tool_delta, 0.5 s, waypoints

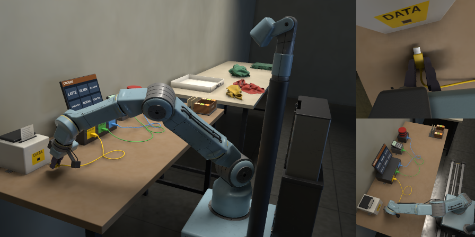R -425 547 1055, -41 90 16, 38 0 93, 16. Base. Camera 583, 2 31 95, 100 -6 0

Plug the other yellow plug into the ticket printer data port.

R526493502500500500484 B500500500
